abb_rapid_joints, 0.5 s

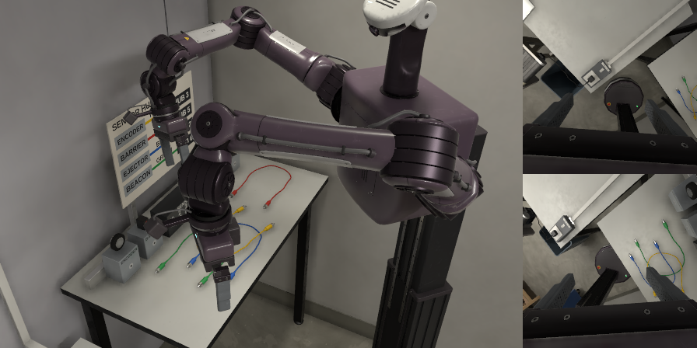R joints 123 49 -114 91 -82 38 118, 504 -229 440, -8 31 -95, 23 -92 -32, 110. L joints 138 30 -129 86 -84 41 133, 528 228 499, 0 0 -100, 0 -100 0, 110. Torso joints 925. Base. Camera 652 844 1146, -26 -78 -57, -95 32 0
T_ROB_R: MoveAbsJ [123.2,48.8,-114.2,90.8,-82.4,37.9,117.8], vmax, fine, tool0;
T_ROB_R: g_MoveTo 110.0;
T_ROB_L: MoveAbsJ [138.2,30.3,-128.7,85.8,-84.0,40.5,133.4], vmax, fine, tool0;
T_ROB_L: g_MoveTo 110.0;
Set_torso [925.2];
Set_base [0.0,0.0,0.0];

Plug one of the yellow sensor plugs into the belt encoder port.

T_ROB_R: MoveAbsJ [112.1,68.4,-99.2,102.3,-81.5,27.1,113.7], vmax, fine, tool0;
T_ROB_L: MoveAbsJ [138.1,30.2,-128.8,85.7,-83.9,40.5,133.4], vmax, fine, tool0;
